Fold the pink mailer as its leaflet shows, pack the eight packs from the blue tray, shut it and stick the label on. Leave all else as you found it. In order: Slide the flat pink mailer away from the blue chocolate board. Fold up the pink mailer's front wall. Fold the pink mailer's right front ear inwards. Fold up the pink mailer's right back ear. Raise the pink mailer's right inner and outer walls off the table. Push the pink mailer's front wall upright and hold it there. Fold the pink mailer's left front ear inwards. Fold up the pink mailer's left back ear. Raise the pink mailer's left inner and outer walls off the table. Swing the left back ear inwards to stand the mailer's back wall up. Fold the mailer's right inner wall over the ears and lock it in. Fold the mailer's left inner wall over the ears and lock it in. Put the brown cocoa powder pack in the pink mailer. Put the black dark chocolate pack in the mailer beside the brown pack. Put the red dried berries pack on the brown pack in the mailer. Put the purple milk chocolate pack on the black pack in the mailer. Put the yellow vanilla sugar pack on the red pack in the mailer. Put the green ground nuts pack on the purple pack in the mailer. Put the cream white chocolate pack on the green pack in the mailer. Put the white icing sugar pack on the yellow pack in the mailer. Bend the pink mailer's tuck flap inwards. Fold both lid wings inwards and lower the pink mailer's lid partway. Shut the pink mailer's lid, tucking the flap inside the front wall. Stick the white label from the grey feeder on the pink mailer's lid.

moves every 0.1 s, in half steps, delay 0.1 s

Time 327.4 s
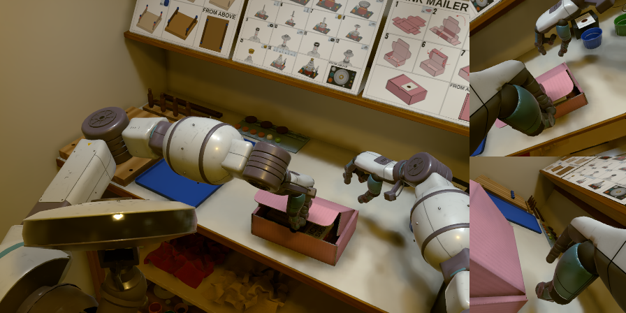C536 R583727532479593532449462577026t521526653i522590655m509554593e603698382 L539714486506600497452500412000t521451652i530436654m506432654e425678523

R466538536493464492500
R467542530493462492500
R466544527493462492500
R466546527491464491500e448498588
R467542526491466491500e445492584
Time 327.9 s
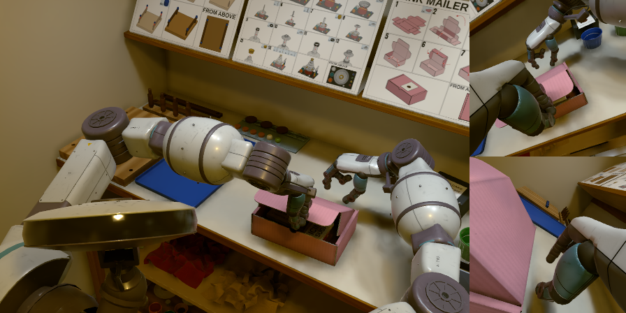C536 R574737540476595520425469559026t521526653i522590655m509554593e592703407 L539714486506600497452500412000t521451652i530436654m506432654e425678523

R478524516495478493500
R493510505
hold
hold
R497502492 L496516491500504500500
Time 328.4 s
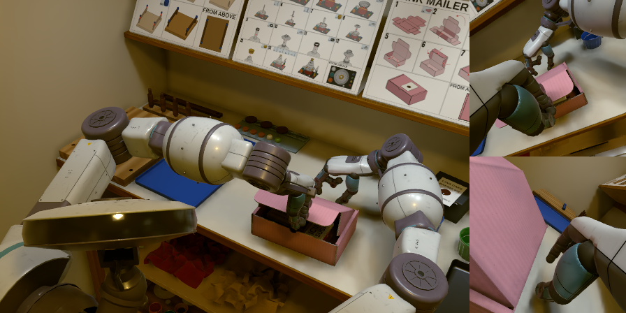C536 R570742543477597513415474547026t521526653i522590655m509554593e585702419 L539714486506600496452500412000t521451652i530436654m506432654e424678523

R494506486500502500500 L492530485500506500500
R494506481500504500500 L496530494
R495506479 L505524507502502501500
R495506479499502502500 L510528516503502499500
R496508482 L510534516504500497500
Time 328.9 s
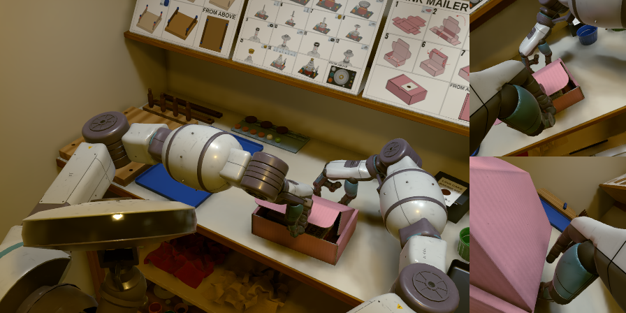C536 R568744539478597513416474548026t521526653i522590655m509554593e588703414 L539720485506600497449501414000t521451652i530436654m506434653e424682524

R497504489t501500500 L511536519506500496500
Rt502500500 L512532520507500495500e497510501
Rt503500500 L514526525510500494500
L515522528511500492500
Ri500500499 L515518528513500493500
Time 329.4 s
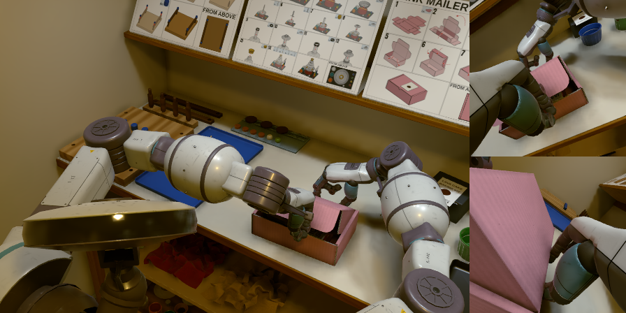C536 R568744537477597513417474549025t519526653i522590655m509554593e590704411 L542728490509600503449507414000t521451652i530436654m506436652e423686524

Rt504500500 L515514528513500496500
L516506526516500499500
Rt504500501 L516506526516498499500
Rt503500500i500501500 L516510522513498500500
Rt502504500i500497500m500500498 L511518517511500501500e507496499
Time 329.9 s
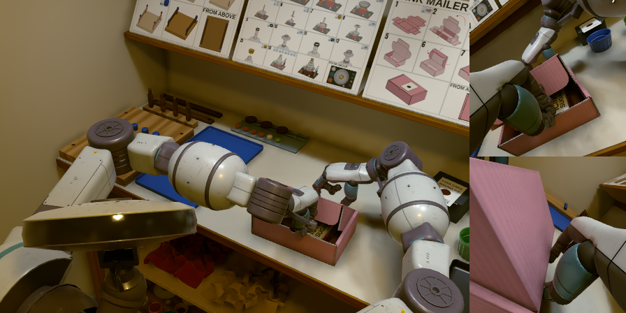C536 R568744537477597513417474549025t520526653i522590654m509554593e590704411 L546731498513597519451522416000t521451652i530436654m506435653e425687524

Rt502506499i501495500m500499496 L506526510507500499500
L502528505505500498500
Rt501503500m500500496 L501520503
Rt501500500i500498500m500500496
Ri500499500 Lt501495499i499506499
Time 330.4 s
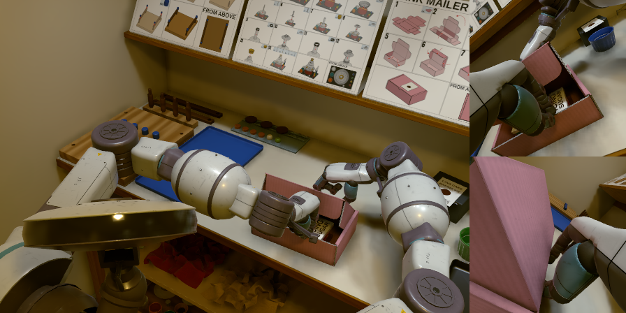C536 R568744537477597513417474549020t520530653i522587654m509554588e590704411 L547736500514596525451529417000t521451652i530436654m506434653e427688524

Rt501499500i500501500m500500499
R500498500499502497500t501498500m500500501
R501470503496502491500t501498501m500500503e500466504 Lm500499501
R498440504492502485500i500501500e498438513
R486424497490502484500m500500503
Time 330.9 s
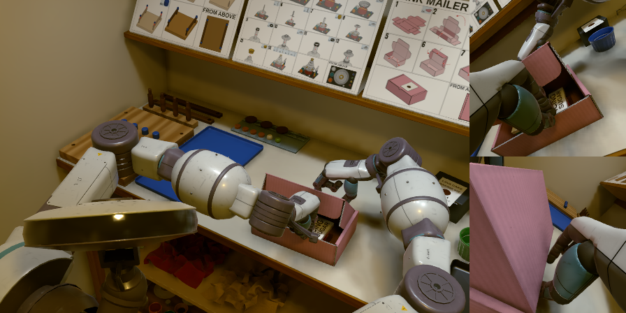C536 R568740537481598511416478550023t521528653i522588654m509554588e590702411 L547735500514596525451528417000t521452653i529438655m506433654e427688524

R471432487491500486500t501499500i500501500m500500503 Lt501494499i500505498m499500500
R461436480493500487500 Lt501493498i500503498
R452438471494500490500t500499500m500500503e510450485 L500504500500500500500t501492498m500501500
R449442467494500490500m500501502 L498504499507500495500t501494498i500506498m501500500
R451450468496500491500 L497504496514500489500m500499500
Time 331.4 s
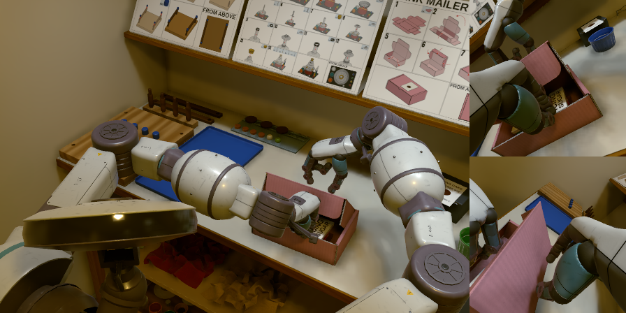C536 R559722532493600504415492552025t521526653i522590654m509554592e591687410 L547736500514596526452530418000t521449653i530435655m506435653e427688524

R461476471496500495500 L496504495519500489500t501496499
R474504471496500498500 L497506496519502489500e503500499
R482524473 L499506497520502488500t501495498i499504497m500499500
R484530474e514508473 L497504496522500489500t501493498i499505498
R485534477t503500500 L497506496522500489500t502492498i499505498m500499501
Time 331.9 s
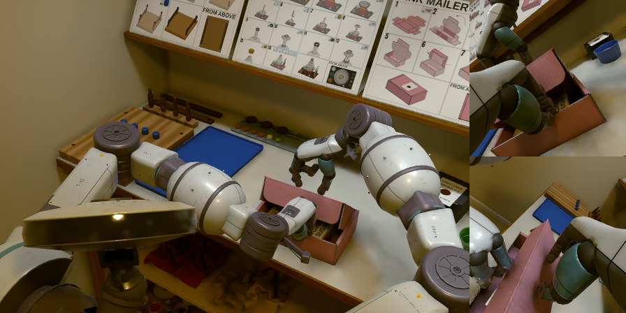C536 R551719525498600502415497552025t519526653i522590654m509554593e594683405 L547736499524588540455547424000t521450653i530437655m506435653e427689524

R486530479 L497504496520500488500t501496499i500507498m500498501
R489532483t504500500 L497504496520500488500e513504497
R491530486t505500500 L499504497520500488500t501496499
R496522491 L501502498513500493500t502494498i499507498m500498501
Rt507500501i500500501 Lt502493498i499508498
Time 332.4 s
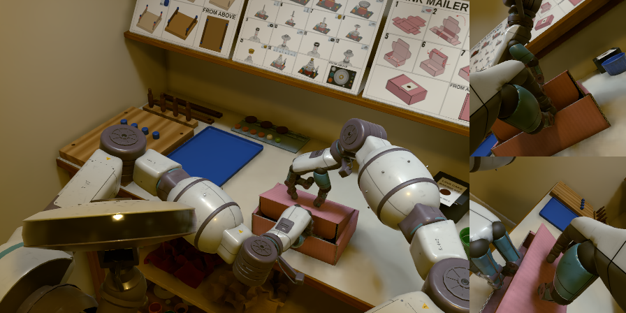C536 R548726519498600502414497552026t518526653i522590654m509554593e597686400 L546736498534575557462566436000t520450653i530436655m506436653e430691523

Lt502492497i499509497m500498500
Rt508500501 Lt502490497i500509497m500499500
Rt509500501i500501500 L503498504t501492498i500507498
R499514497 L501490503t501497499i500502499
R499516497t510500501 L498480499499502502500t501500500i499499500m500499500
R497520496t510499500 L489472486495502504500t500500499i499498500m500498500e493482501
